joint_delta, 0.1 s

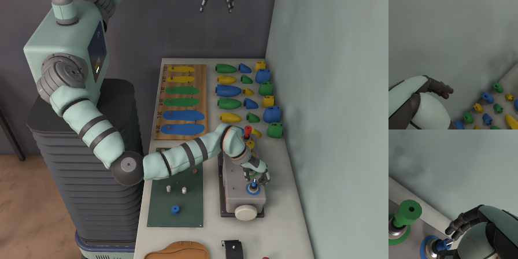R joints 44 48 -37 80 58 -79 69, 594 -329 1004, 0 0 -100, 97 -25 0, 25, tips 12 21 105, 20 58 106, 5 59 105. L joints 112 66 -75 106 118 -100 97, 471 143 1347, 0 0 -100, -100 0 0, 81, tips 13 10 103, 18 -89 104, 3 -90 105. Torso joints 379. Base. Camera 411 -997 1873, -1 72 -70, 100 1 0

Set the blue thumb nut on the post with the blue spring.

R508514509522524469510515t500493500i500507500m500506500 B500500500
